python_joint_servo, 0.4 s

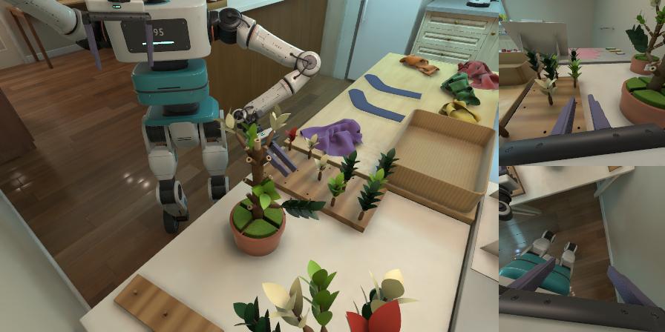R joints 129 20 -88 105 -45 104 -113, 285 -75 428, -9 -17 -98, 36 -92 12, 128. L joints 49 61 -102 122 -16 -99 132, 447 396 101, 74 56 -38, 65 -75 15, 32. Torso joints 372. Base. Camera 1103 203 694, -76 7 -65, 11 99 -2
right.servo_j([2.257, 0.352, -1.536, 1.839, -0.790, 1.821, -1.964])
right.gripper.move(0.128)
left.servo_j([0.863, 1.061, -1.783, 2.133, -0.283, -1.720, 2.301])
left.gripper.move(0.032)
torso.move(0.372)
base.move(0.000, 0.000, 0.000)

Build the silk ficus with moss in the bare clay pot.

left.servo_j([0.854, 1.141, -1.692, 2.082, 0.019, -1.695, 2.276])
